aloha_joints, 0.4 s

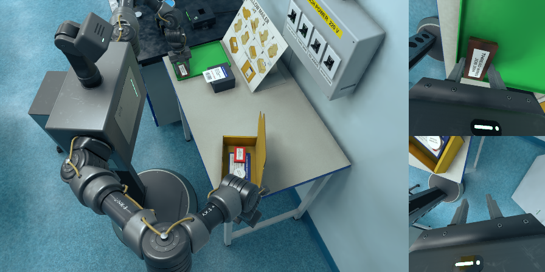R joints 114 40 -122 104 -63 17 -83, 527 -284 1091, 1 13 -99, 83 -55 -7, 40. L joints 86 104 -127 119 -46 -7 32, 206 530 900, 9 -19 -98, 91 42 0, 50. Torso joints 848. Base. Camera 484 -594 2121, -9 51 -86, 99 9 -5
[1.506, 1.821, -2.209, 2.077, -0.810, -0.127, 0.556, 0.45, 1.982, 0.690, -2.123, 1.816, -1.100, 0.291, -1.440, 0.37, 0.848, 0.000, 0.000, 0.000]

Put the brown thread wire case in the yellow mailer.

[1.503, 1.851, -2.136, 2.113, -0.880, -0.120, 0.578, 0.42, 1.982, 0.692, -2.123, 1.818, -1.099, 0.290, -1.440, 0.37, 0.848, 0.000, 0.000, 0.000]
